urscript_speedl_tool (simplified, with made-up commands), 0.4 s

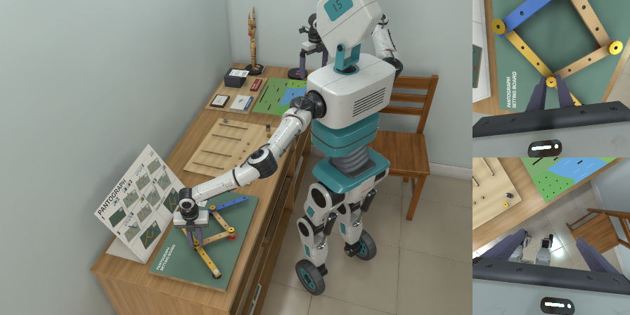R 311 1012 1778, 0 100 0, 84 0 53, 128. L -260 1280 961, -1 100 0, 100 1 0, 23. Base. Camera 1344, -5 66 75, 100 8 0

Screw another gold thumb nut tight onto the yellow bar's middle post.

right: speedl(in_tool([0.000, 0.000, 0.000, 0.00, 0.00, 0.00]), a=5)
right: rq_move(0)
left: speedl(in_tool([0.000, 0.001, 0.000, -0.01, 0.00, 0.64]), a=5)
left: rq_move(179)
set_base([0.000, 0.000, 0.000])
